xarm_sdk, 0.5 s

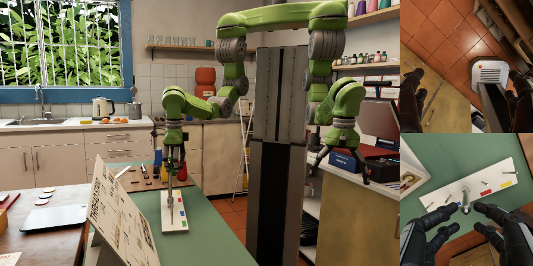R 468 -250 176, 0 0 -100, -96 -27 0, 23, tips 19 -20 146, 18 19 147, -18 20 146, -18 -19 147. L 358 288 207, 0 0 -100, 0 -100 0, 126, tips 18 74 147, 18 -74 147, -18 -74 147, -18 74 147. Base. Camera 1263 288 484, -86 -47 -18, -48 88 1
right.set_servo_cartesian([468.4, -250.3, 176.3, 179.8, 0.0, -74.1])
right.set_gripper_position(154)
right.move_thumb(18.8, -19.8, 146.4)
right.move_index(18.4, 19.1, 146.7)
right.move_middle(-18.4, 19.6, 146.3)
right.move_ring(-18.4, -19.3, 146.5)
left.set_servo_cartesian([357.7, 287.7, 207.3, -179.9, 0.1, 0.0])
left.set_gripper_position(850)
left.move_thumb(18.4, 74.0, 146.6)
left.move_index(18.4, -74.1, 146.5)
left.move_middle(-18.4, -74.1, 146.5)
left.move_ring(-18.4, 74.1, 146.5)
base.move(0.0, 0.0, 0.0)

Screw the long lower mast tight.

right.set_servo_cartesian([468.5, -250.4, 176.6, 179.8, 0.1, -73.6])
right.set_gripper_position(91)
right.move_thumb(18.8, -14.8, 146.4)
right.move_index(18.4, 13.9, 146.7)
right.move_middle(-18.4, 15.6, 146.3)
right.move_ring(-18.4, -14.3, 146.5)
left.set_servo_cartesian([357.9, 287.7, 207.3, -179.9, 0.0, 0.0])
base.move(0.0, -0.1, 0.0)
